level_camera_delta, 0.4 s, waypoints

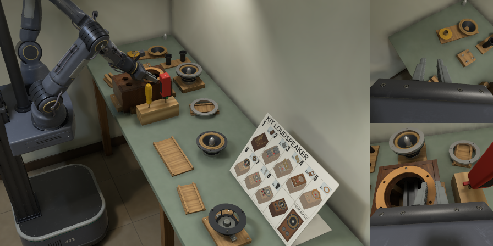R -147 1166 1758, 70 66 29, 38 0 -93, 17. L -420 1092 2004, 15 73 67, 97 0 -23, 24. Base. Camera 2109, 0 63 77, 100 0 0

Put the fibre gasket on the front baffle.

R501503499501500500513 L500500500500500500500 B500500500
